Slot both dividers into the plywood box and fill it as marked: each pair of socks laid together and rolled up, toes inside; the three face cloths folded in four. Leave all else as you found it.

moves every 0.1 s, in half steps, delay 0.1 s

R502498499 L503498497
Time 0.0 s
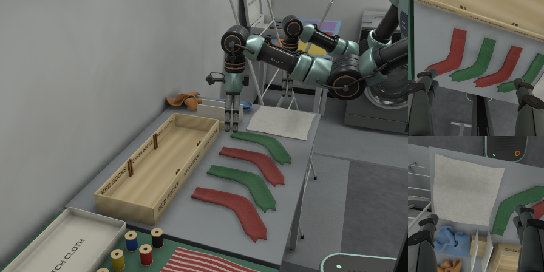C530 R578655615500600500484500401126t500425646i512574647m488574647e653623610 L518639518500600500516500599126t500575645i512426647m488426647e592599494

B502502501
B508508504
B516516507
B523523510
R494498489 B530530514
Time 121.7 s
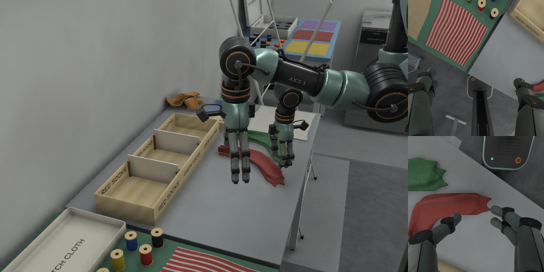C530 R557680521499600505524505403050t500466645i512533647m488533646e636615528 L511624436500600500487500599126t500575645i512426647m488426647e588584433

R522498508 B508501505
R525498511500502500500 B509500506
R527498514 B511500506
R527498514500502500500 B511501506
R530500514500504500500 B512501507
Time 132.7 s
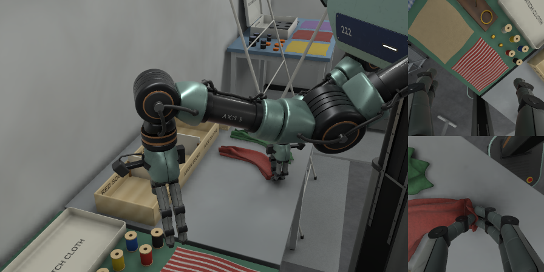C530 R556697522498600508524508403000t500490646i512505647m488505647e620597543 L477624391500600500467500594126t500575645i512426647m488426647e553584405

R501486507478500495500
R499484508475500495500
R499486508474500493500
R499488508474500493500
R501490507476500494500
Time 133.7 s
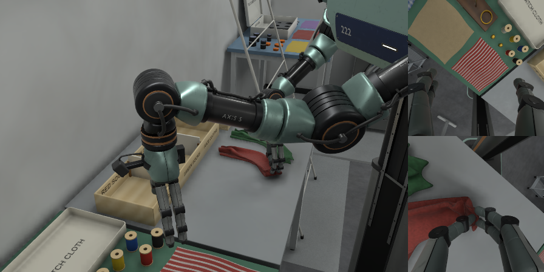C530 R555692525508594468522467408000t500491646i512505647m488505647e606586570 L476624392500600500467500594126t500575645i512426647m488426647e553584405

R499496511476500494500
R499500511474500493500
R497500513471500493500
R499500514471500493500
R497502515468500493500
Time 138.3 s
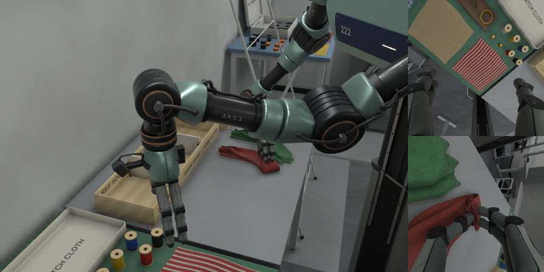C530 R551693541519562423514421440005t500488645i512511646m488510646e585592571 L476624392500600500467500594126t500575645i512426647m488426647e553584405

Ri500503500m500503500
R503494500t500498500i500503500m500503500
R502492506
R499492511501500502500t500498500m500502500
R498492517
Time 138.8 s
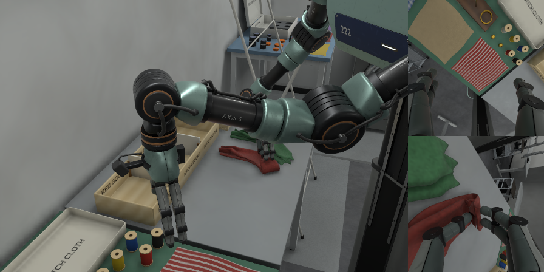C530 R551691542519562424514421440015t500484645i512516646m488515646e585591572 L476624392500600500467500594126t500575645i512426647m488426647e553584405

R498492517503500500500i500501500
R499492514504500502500t500499500
R499490508507500502500t500498500i500502500m500501500
R503486503510500502500
R504482499514500504500t500498500i500502500m500502500
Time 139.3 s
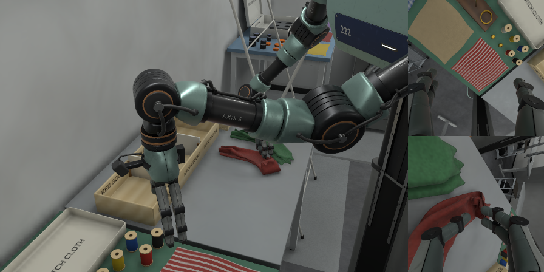C530 R550690545518565426515424436018t500481645i512517646m488517646e586587576 L476624392500600500467500594126t500575645i512426647m488426647e553584405

R503478497519500505500
R503478497522500505500t500498500i500502500m500503500
R503478497524500506500m500502500
R502480496526500507500t500498500i500502500m500502500
R503482495528500508500
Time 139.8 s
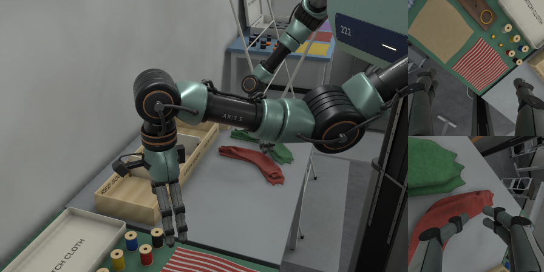C530 R550685545515580441519439423024t500479645i512519646m488520646e588572586 L476624392500600500467500594126t500575645i512426647m488426647e553584405

R505486493526500507500t500498500i500503500m500502500
R504490492526500507500i500502500m500502500
R505494488529500507500t500497500i500503500m500503500
R507494484532500507500t500498500
R507494481533500509500t500497500i500503500m500503500
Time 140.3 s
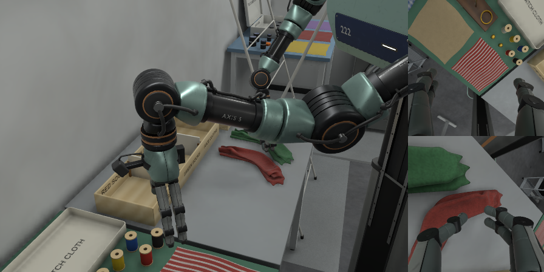C530 R550683544510592462522460411029t500477645i512522646m488522646e587565589 L476624392500600500467500594126t500575645i512426647m488426647e553584405

R508494478533500509500
R505496478533500509500t500497500i500503500m500503500
R506496479533500509500
R505496481530500509500t500498500i500502500m500503500
R506496482526500507500m500502500
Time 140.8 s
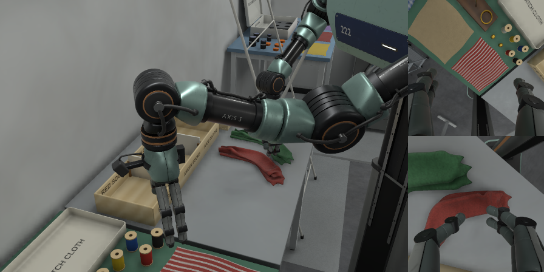C530 R552682539502600491524491403036t500473645i512526647m488526647e600574582 L476624392500600500467500594126t500575645i512426647m488426647e553584405

R504498483521500506500t500499500i500502500
R504498489515500503500t500499500i500501500
R502498493510500502500
R503498497
hold
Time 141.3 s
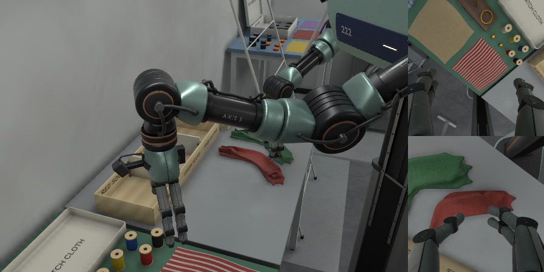C530 R552682536498600508524509403040t500471646i512528647m488528647e612584568 L476624392500600500467500594126t500575645i512426647m488426647e553584405

hold
hold
R503502495t500499500i500501500m500501500
R505504488t500497500i500503500m500503500
R507506481
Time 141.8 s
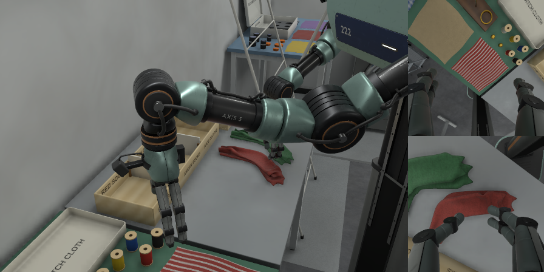C530 R552682536498600508524509403040t500471646i512528647m488528647e613585567 L476624392500600500467500594126t500575645i512426647m488426647e553584405

R508510475497500500500t500496500i500504500m500504500
R507514468
R508514465497500500500t500496500i500504500m500504500
R509516464i500504500m500504500
R509518464497500500500t500496500i500504500m500504500
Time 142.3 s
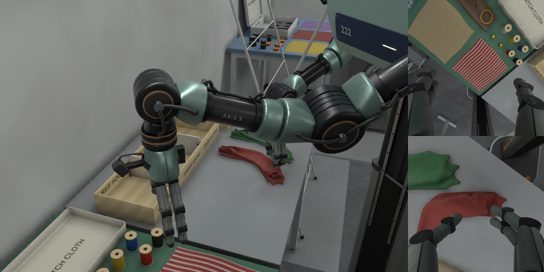C530 R554685529498600507524507403049t500466645i512532647m488532647e618590557 L476624392500600500467500594126t500575645i512426647m488426647e553584405

R510518468t500496500i500504500m500504500
R508518472i500504500m500504500
R506518479t500498500
R504516486
R502514493
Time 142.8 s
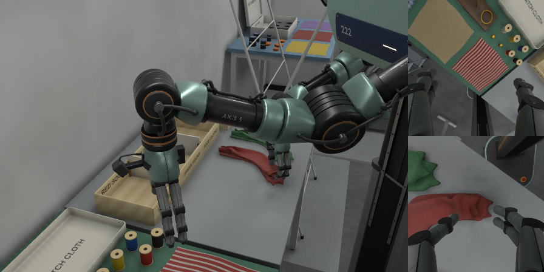C530 R555691521499600505524506403059t500461645i512538647m488538647e621595544 L477624392500600500467500594126t500575645i512426647m488426647e553584405

R503516497t500499500
R503516500
R503514500
R503514500
R502512499
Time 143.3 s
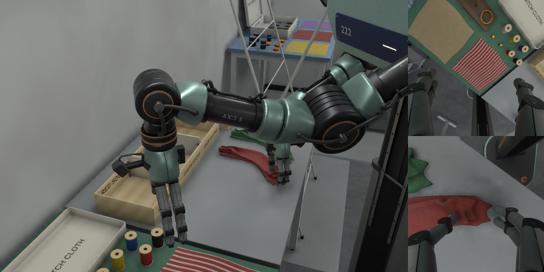C530 R556695520499600505524506403061t500461645i512538647m488538647e621597542 L476624392500600500467500594126t500575645i512426647m488426647e553584405

R502510499
R502506499
hold
hold
hold
R501502502i500500501m500500501
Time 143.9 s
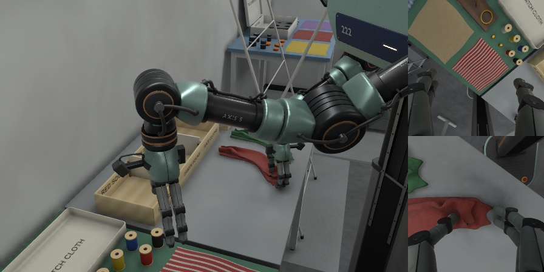C530 R556698520498600505524505403061t500460645i512538646m488538646e620598541 L477624392500600500467500594126t500575645i512426647m488426647e553584405

R501502504t500504500i500497500m500497500
Rt500507500i500495500m500495500
R501502507503500500500t500509499i500493499m500493499
R500502510t500506499
R500502510503500500500t500507498i500492499m500492499
